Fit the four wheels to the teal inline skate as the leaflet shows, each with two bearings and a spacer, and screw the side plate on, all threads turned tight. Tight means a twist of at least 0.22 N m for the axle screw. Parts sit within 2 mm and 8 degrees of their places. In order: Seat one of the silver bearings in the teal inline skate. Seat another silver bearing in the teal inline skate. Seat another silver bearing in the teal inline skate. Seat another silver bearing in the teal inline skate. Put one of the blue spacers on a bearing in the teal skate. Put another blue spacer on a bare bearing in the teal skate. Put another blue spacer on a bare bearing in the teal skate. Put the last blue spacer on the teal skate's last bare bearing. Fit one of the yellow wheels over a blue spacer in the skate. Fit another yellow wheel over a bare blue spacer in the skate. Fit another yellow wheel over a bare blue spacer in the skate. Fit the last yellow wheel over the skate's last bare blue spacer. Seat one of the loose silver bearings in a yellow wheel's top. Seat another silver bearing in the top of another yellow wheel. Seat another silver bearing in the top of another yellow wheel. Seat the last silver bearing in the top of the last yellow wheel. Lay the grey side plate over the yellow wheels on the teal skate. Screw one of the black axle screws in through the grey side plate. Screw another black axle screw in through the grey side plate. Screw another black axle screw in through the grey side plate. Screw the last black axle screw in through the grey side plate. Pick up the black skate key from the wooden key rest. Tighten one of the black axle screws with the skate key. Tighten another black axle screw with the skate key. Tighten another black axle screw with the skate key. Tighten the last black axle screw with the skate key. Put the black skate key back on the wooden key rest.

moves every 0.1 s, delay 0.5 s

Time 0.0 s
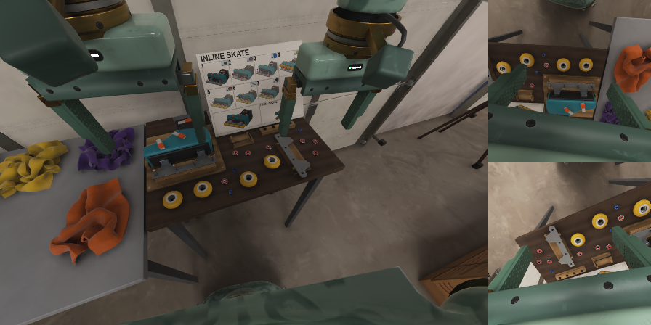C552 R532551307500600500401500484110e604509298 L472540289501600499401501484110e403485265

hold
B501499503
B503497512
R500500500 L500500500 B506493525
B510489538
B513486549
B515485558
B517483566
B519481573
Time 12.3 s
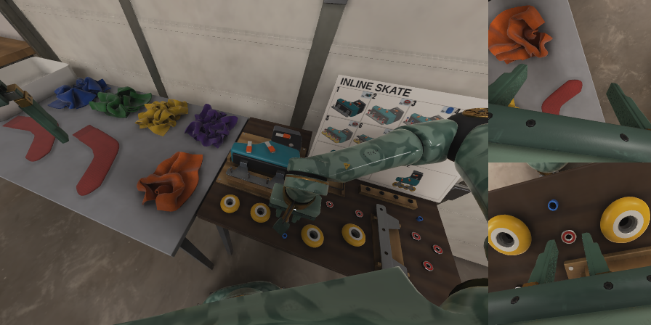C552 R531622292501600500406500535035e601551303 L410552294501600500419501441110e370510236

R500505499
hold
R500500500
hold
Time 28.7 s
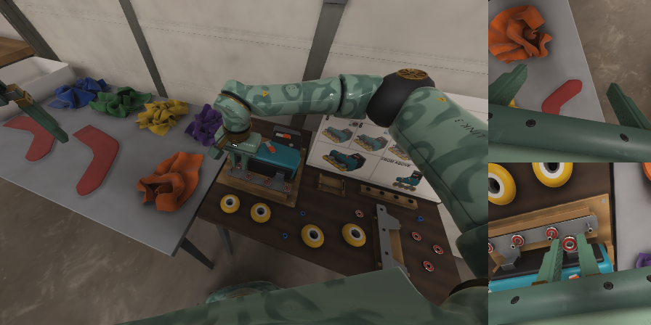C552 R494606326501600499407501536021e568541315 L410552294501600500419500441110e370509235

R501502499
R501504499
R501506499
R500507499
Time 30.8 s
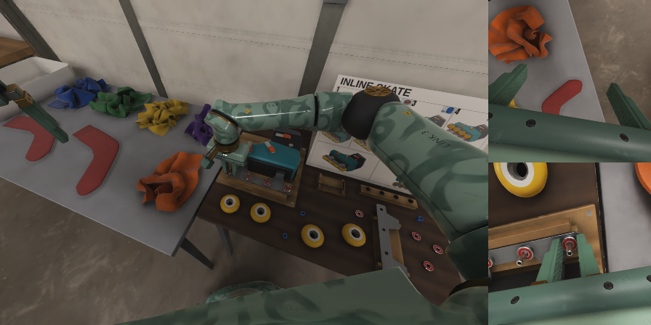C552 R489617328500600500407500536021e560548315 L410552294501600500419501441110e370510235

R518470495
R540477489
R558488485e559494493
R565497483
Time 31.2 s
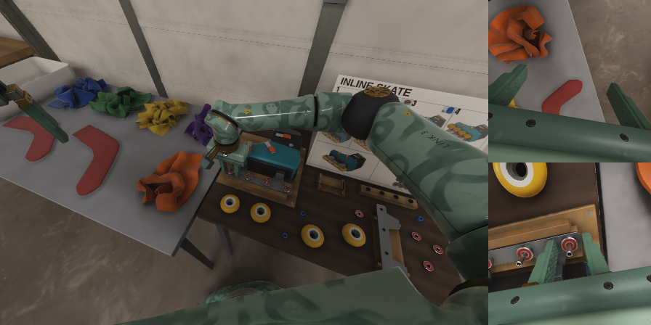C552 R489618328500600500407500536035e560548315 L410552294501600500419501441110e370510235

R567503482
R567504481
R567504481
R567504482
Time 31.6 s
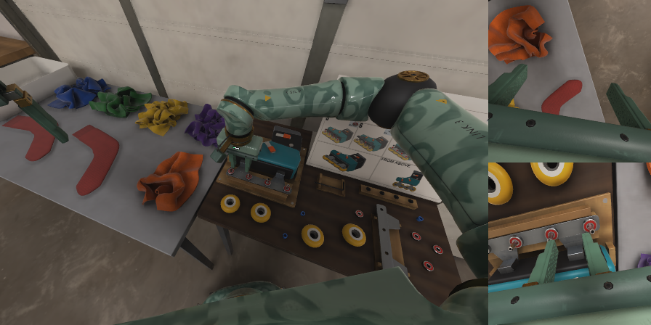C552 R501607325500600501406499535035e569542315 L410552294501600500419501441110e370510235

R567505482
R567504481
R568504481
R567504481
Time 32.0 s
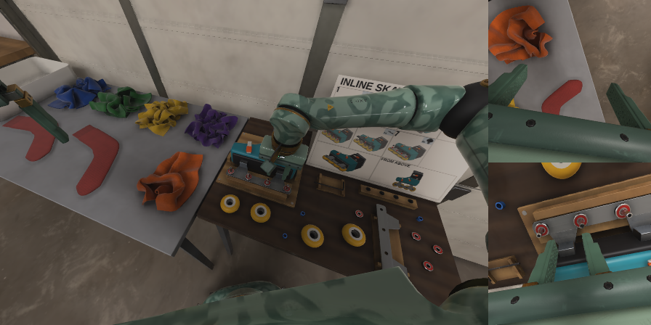C552 R528608318499600501406499535035e596541307 L410552294501600500419501441110e370510235

R567505481499500499500
R566505482
R567504481
R567504481
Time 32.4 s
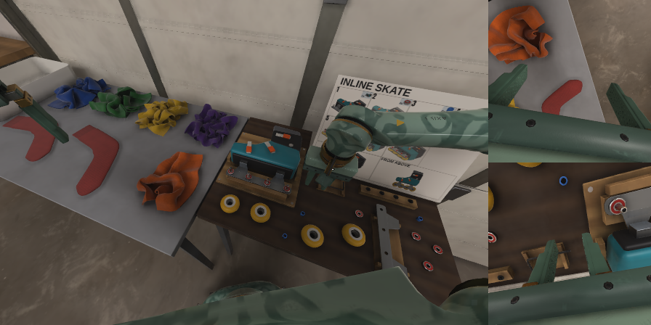C552 R556610311499600501406499535035e621539288 L410552294501600500419501441110e370510235

R568504481e507496440
R568504482e502498446
R567505482
R565506482
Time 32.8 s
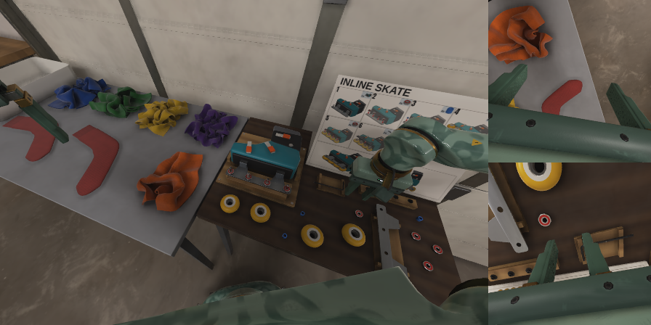C552 R584611304499600500406499535035e636537260 L410552294501600500419501441110e370510235

R554511485 L500500500
R534520490e499502492
R515520495
R505511499
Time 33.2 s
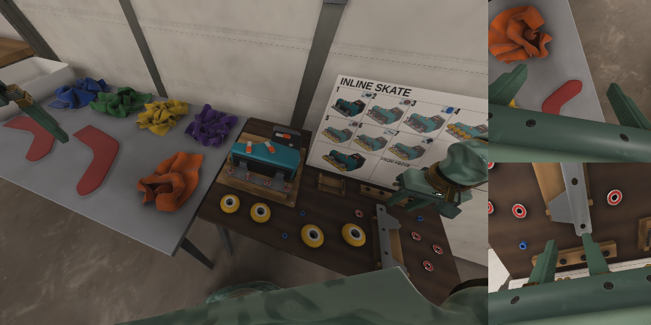C552 R612613297500600501406499535035e639536235 L410552294501600500419501441110e370510236

hold
R500500500500500500500
hold
hold
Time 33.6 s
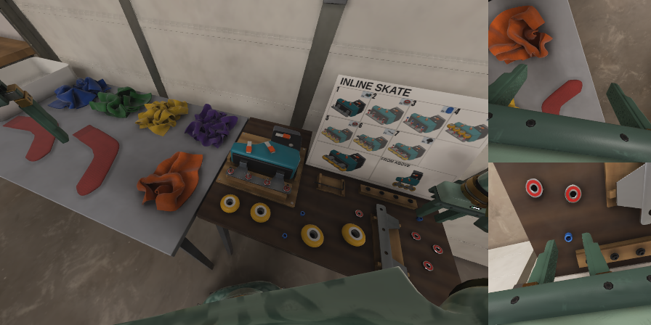C552 R631619292500600500406500535035e638534225 L410552294501600500419501441110e370510236

R500505502500500500490
R500510504
R500512503
R500510501
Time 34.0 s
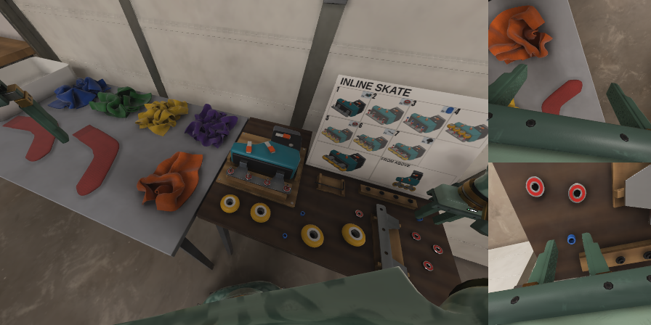C552 R631621292500600500406500535035e639535226 L410552294501600500419501441110e370510236

R500506500
hold
hold
hold
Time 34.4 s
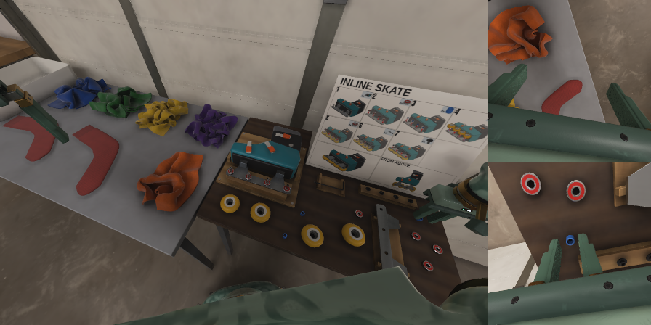C552 R631624293500600500406500535025e639535228 L410552294501600500419501441110e370510236

hold
R500499499500500500475
hold
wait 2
R498498501
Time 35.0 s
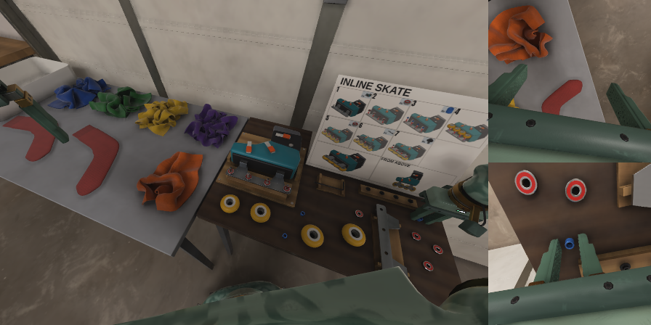C552 R631626293500600500406500535025e639536229 L410552294501600500419501441110e370510236

R488491503
R474484505
R455483508e501502510
R440486512e501504525
R433487514e501504536
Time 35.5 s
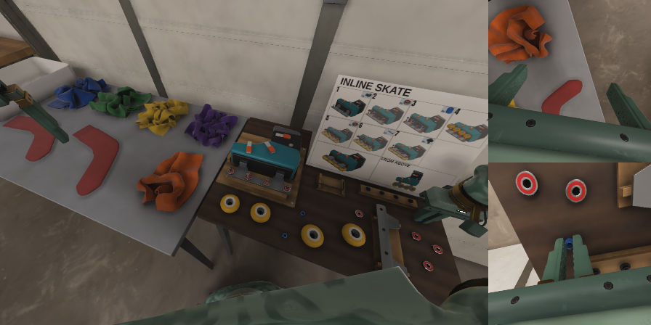C552 R631626293500600500406500535011e639536229 L410552294501600500419501441110e370510236

R432488514e498504545
R432488514
R431488514
R431488513
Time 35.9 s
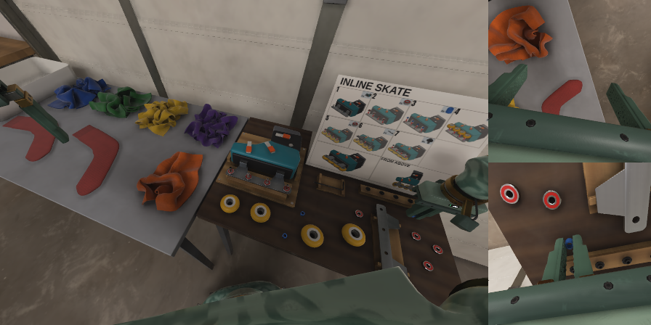C552 R620621295500600500406500535011e639536231 L410552294501600500419501441110e370510236

R431488514
R432488514e464499569
R431488514
R431487514
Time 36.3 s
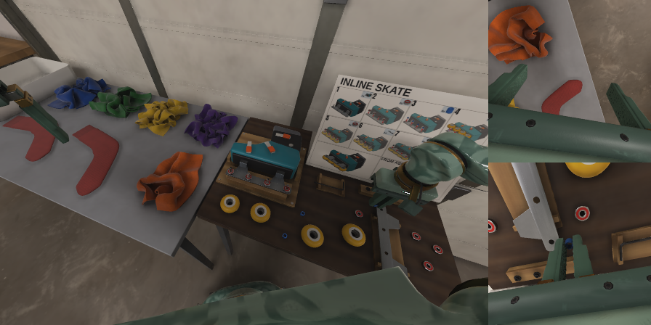C552 R592616301501600500406501535011e638537250 L410552294501600500419500441110e370510236

R434489513
R450498510
R467506506
R485507503501500501500
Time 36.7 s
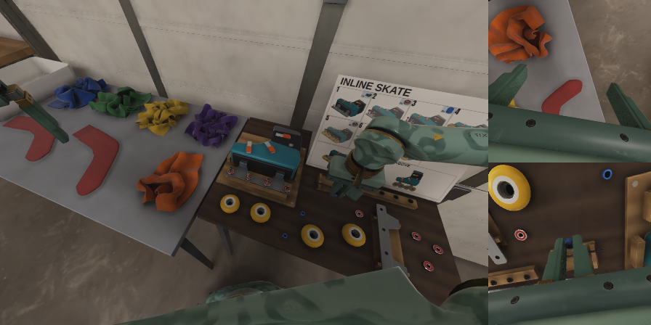C552 R563611306500600500406501535011e628538278 L410552294501600500419500441110e370510236

hold
R500500501
R500499500
hold
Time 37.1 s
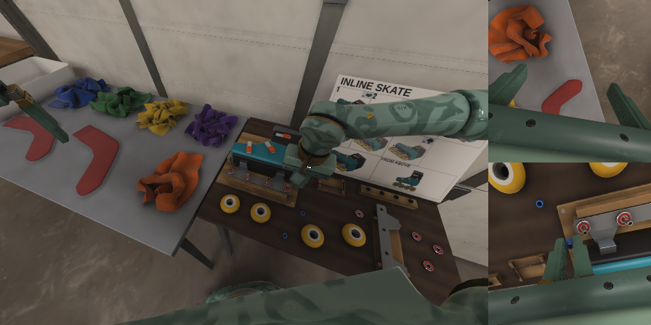C552 R537607311501600499406501535011e608538300 L410552294501600500419500441110e370509235

hold
R501501501
R501503501
R501505501
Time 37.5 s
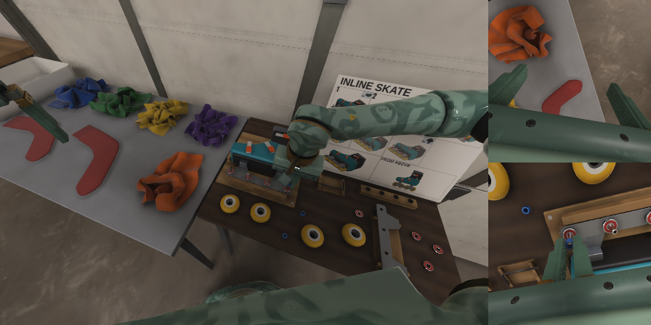C552 R533609312500600500406500535011e604539303 L410552294501600500419501441110e370510236

R501506500
R500504499
hold
hold
hold
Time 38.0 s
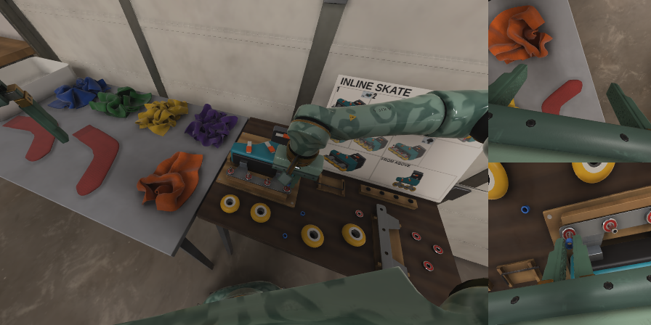C552 R533609312500600500406500535011e604540303 L410552294501600500419501441110e370510236

R500506500
R500511500
R500511500
R501507500
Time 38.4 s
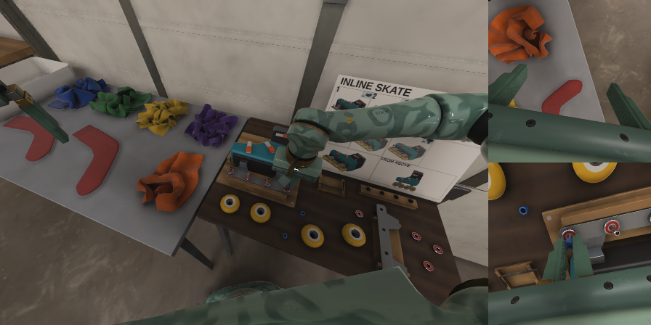C552 R533611312500600500406500535011e604540303 L410552294501600500419501441110e370510235

hold
hold
hold
R500501499500500499514
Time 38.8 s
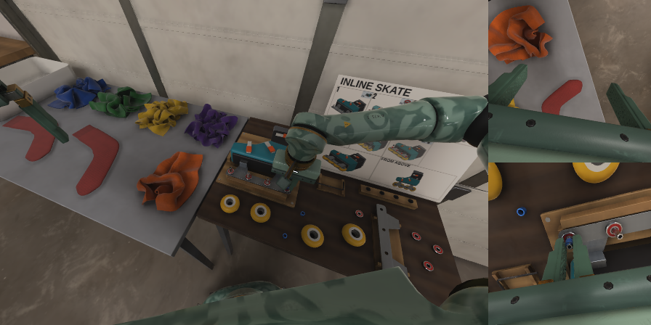C552 R533614312500600500406500535011e604542303 L410552294501600500419501441110e370510235

hold
hold
R500499500
R500490500
R500474500
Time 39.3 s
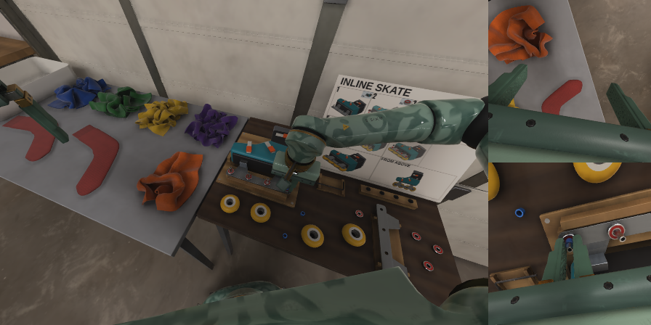C552 R533615312500600500406500535011e604543303 L410552294501600500419501441110e370510236

R502460507
R505453521502501500500
R509462539503501499500
R513484555503501498500
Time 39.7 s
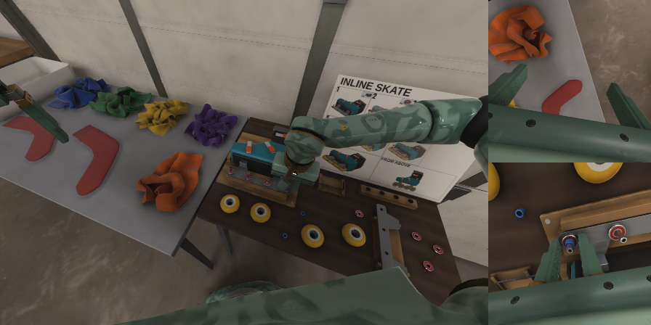C552 R533615312501600500406501535025e603543303 L410552294501600500419501441110e370510236

R516500565503502498500
R518506569504502498500
R518506569504502498500
R518506569505502498500
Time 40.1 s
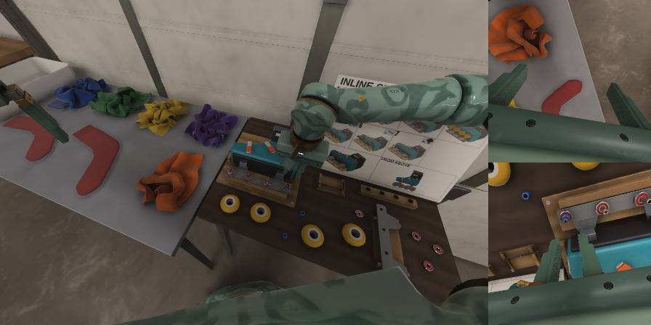C552 R535599318500600502407500536025e605535302 L410552294501600500419501441110e370510236

R518507568505502498500
R518509568505502498500
R516519561505502498500
R512536548505502498500
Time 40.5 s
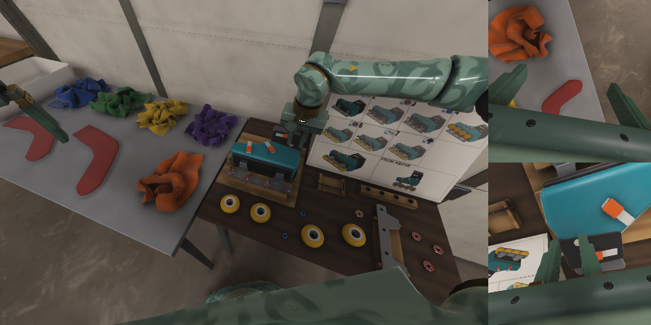C552 R541598345503600506408501538025e602531304 L410552294501600500419501441110e370510235

R508546529505501498500
R504543513
R502530503
R500514500
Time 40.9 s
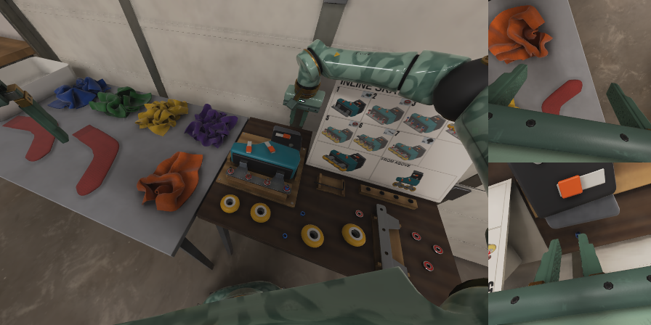C552 R548602374506599511409501541025e591534310 L410552294501600500419501441110e370510235

hold
R500500500
hold
R500503499
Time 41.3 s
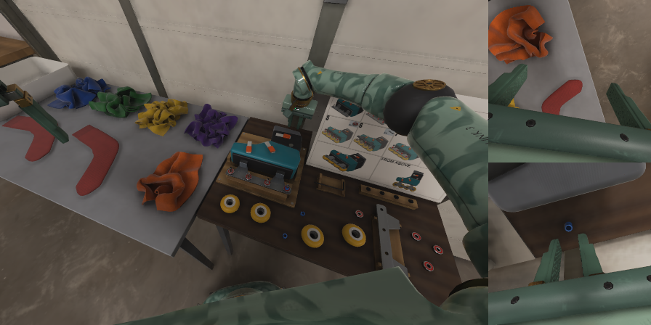C552 R551619384507599514409500543025e578544313 L410552294501600500419501441110e370509235

R499509497
R499512497
R499512498
R500508499
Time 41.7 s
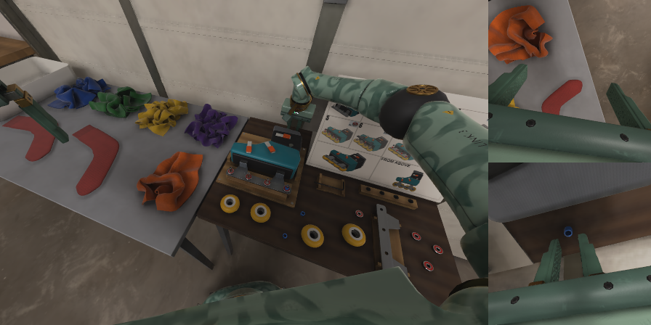C552 R551621385507599515409500542025e577546313 L410552294501600500419501441110e370510235

R500503500
R500500500
hold
hold
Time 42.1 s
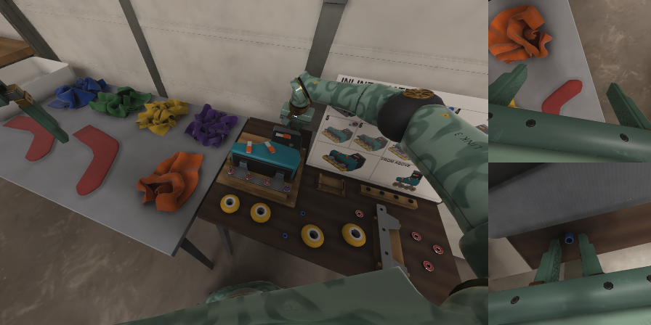C552 R550625384507599515409500543025e577548313 L410552294501600500419501441110e370510235

hold
R500489499
R500481499
R500484500
R500494499500501500500
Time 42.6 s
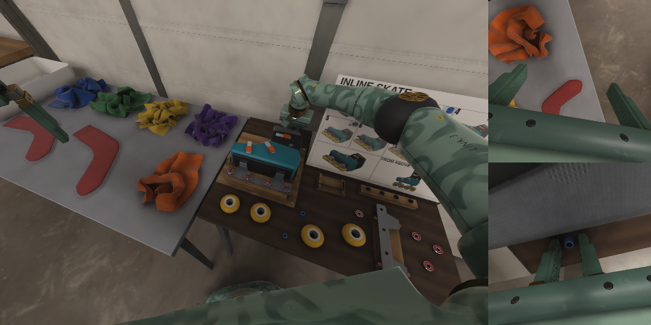C552 R550626384507599515409500542025e576550313 L410552294501600500419501441110e370510235

R500499500
hold
hold
R500505499
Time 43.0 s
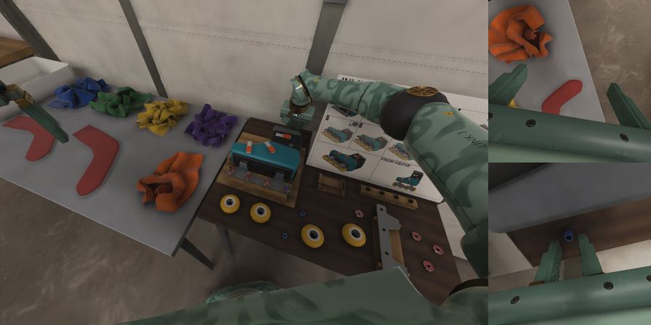C552 R550622384507598516409500542025e578547313 L410552294501600500419501441110e370510236

R500510500
R500512500
R501510500
R500506499
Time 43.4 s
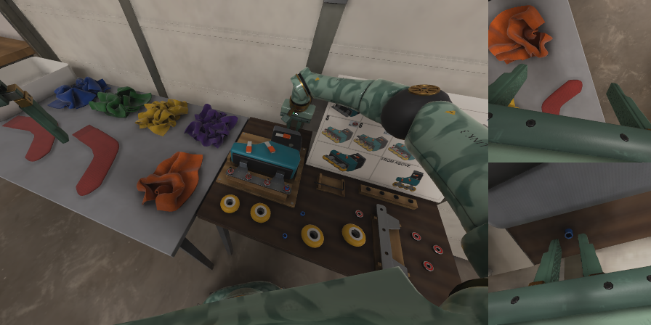C552 R550621384508598516410500543025e578546313 L410552294501600500419501441110e370510235

hold
hold
hold
R501489500
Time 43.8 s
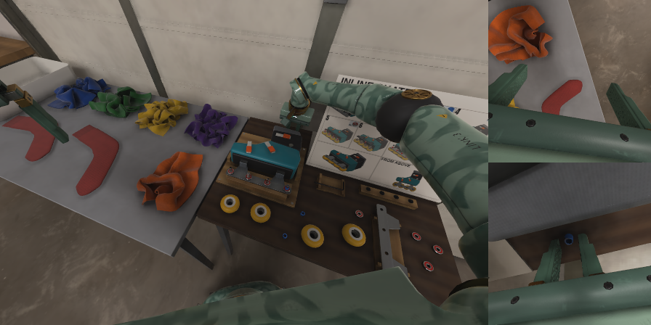C552 R550625384508599515410500543025e577548313 L410552294501600500419501441110e370510235

R500481500
R500484500
hold
hold
hold
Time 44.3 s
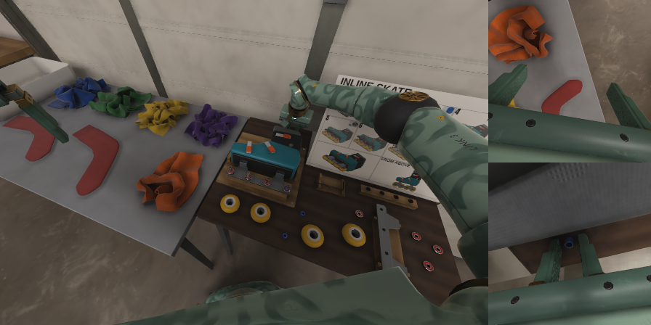C552 R550626384508598516410500543025e576549313 L410552294501600500419501441110e370510235

R500505499
R500510499
R500512499
R500510500
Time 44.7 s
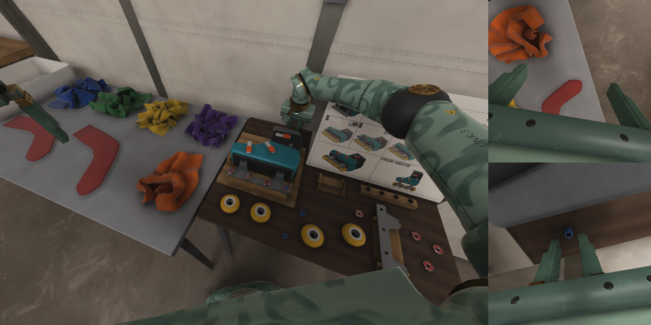C552 R550621384508598516410500543025e578546313 L410552294501600500419501441110e370510236

R500506500
R500502499
R500500499
hold
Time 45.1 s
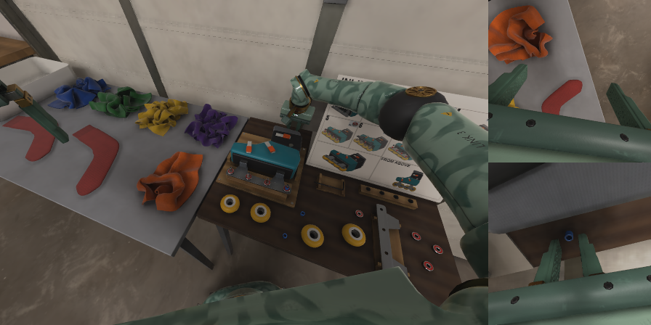C552 R550623384508599516410500543025e577548313 L410552294501600500419501441110e370510236

R500497500
R500489500
R500482499
R500485499
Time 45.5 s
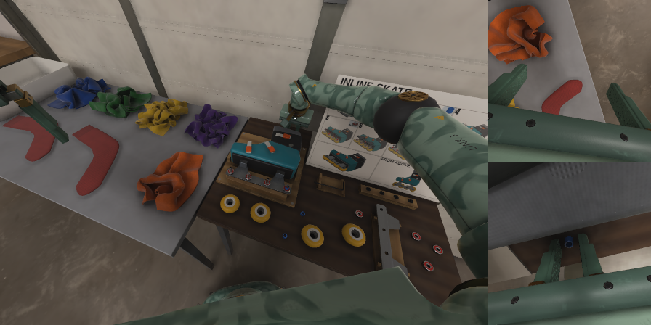C552 R550626384507599516410500543025e576549313 L410552294501600500419501441110e370510235

hold
hold
hold
R500505500
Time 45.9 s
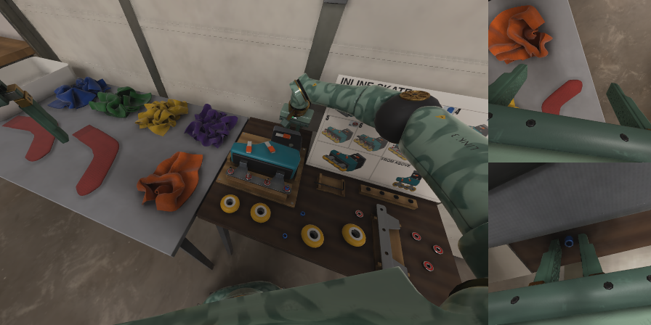C552 R550625384508598516410500543025e577548313 L410552294501600500419501441110e370510235

R500510500
R500512500
R500510500
R500506500
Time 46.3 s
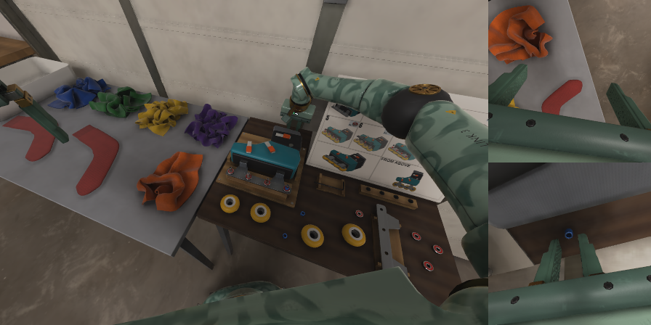C552 R550621384508598516410500543025e578546313 L410552294501600500419501441110e370510235

hold
hold
hold
R500499499500499500475
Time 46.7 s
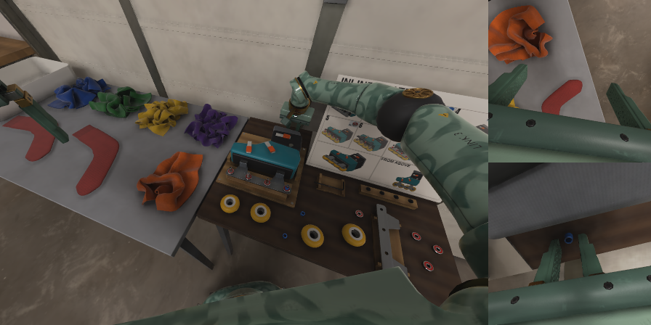C552 R550624384508599515410500543025e577548313 L410552294501600500419501441110e370510235

hold
hold
hold
R500491500
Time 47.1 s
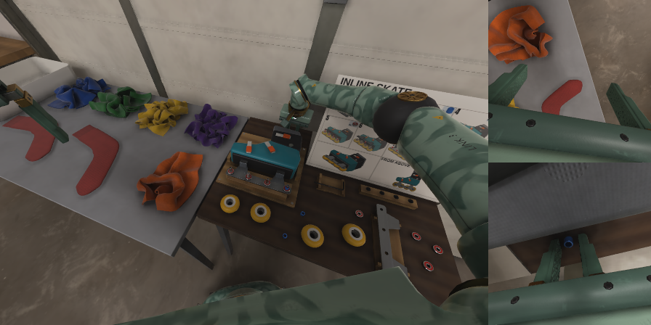C552 R550626384508598516410500543025e576549313 L410552294501600500419501441110e370510235

R500475500
R499457496
R496444491
R489447477500499500500e525469495
R480464458499498500500e529478491
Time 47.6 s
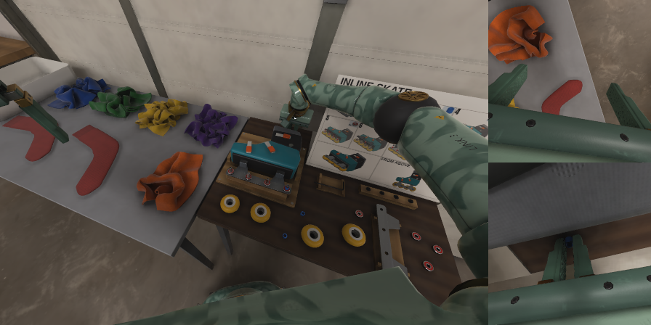C552 R550626384507599516409500542011e576549313 L410552294501600500419501441110e370510235

R474480444499498500500
R471489438499498500500
R470493437499498500500
R470495437498498500500
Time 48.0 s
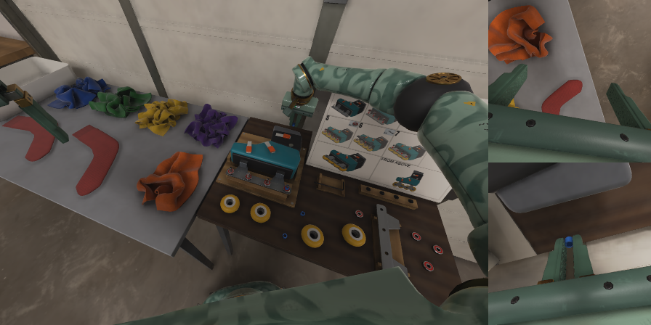C552 R549610383507598516409500542011e582539313 L410552294501600500419501441110e370510235

R470495437498498500500
R469495436499498500500
R471501439499498500500
R473513444499498500500
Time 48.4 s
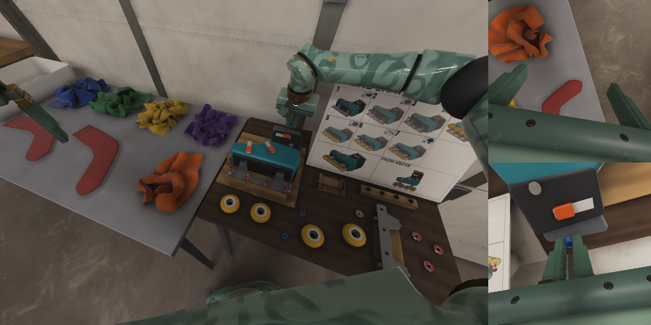C552 R540599362507598517408500539011e593532309 L410552294501600500419501441110e370509235

R480524458
R490531478
R497526492
R500514498
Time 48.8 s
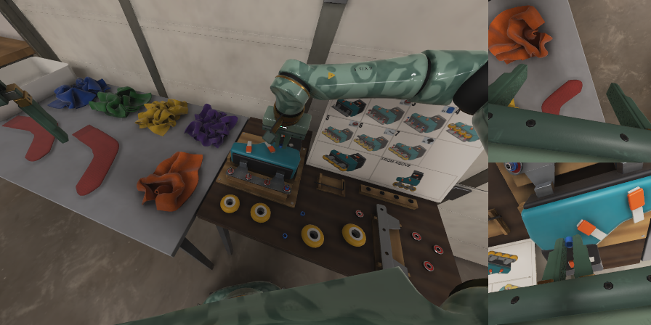C552 R527596336507598517407500537011e593529309 L410552294501600500419501441110e370509235

hold
hold
hold
R499500499
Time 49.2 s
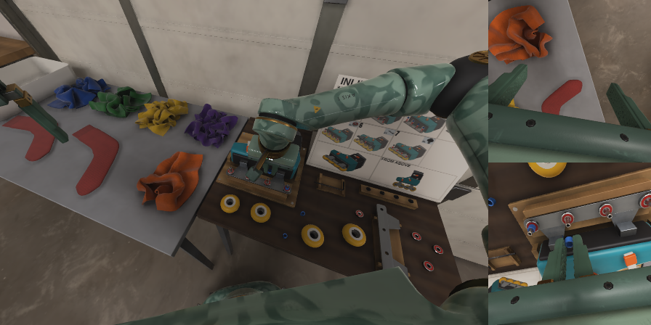C552 R519605319507598516406501535011e587534311 L410552294501600500419501441110e370509236

hold
R499502499
R500504499
R500505499
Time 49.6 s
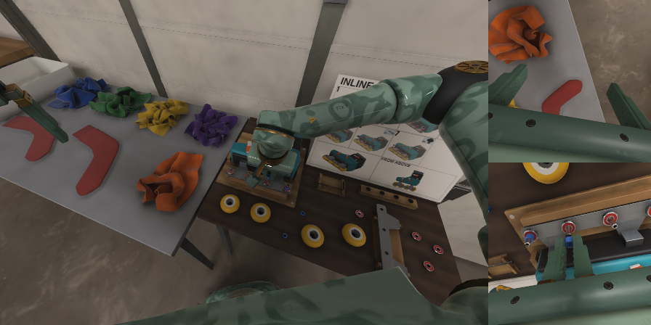C552 R519608318506598516406500535011e587536312 L410552294501600500419501441110e370509236

R500505499
R500504500
R500501500
hold
